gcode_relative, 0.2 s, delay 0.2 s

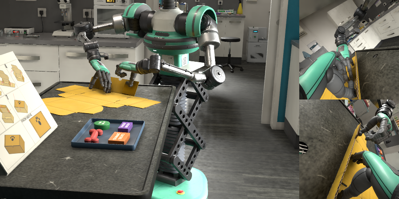R 491 -78 14, 32 0 -95, 5 100 1, 96, tips 15 -12 122, 21 107 124, 4 106 125, -13 107 122, -28 104 102. L 454 27 63, 1 -56 -83, -1 83 -56, 28, tips 16 -17 106, 16 -77 108, 6 -43 75, -10 -40 66, -22 -39 60. Base. Camera 2000 1317 484, -78 -57 -25, -59 81 2

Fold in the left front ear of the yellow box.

T1 G91 G1 X6.8 Y0.8 Z11.0 A0.1 B0.7 C-0.3 S96.0
T1 M100 (index) 0.0 -1.0 0.0
T2 G91 G1 X18.2 Y13.9 Z13.6 A0.0 B0.0 C0.0 S28.2
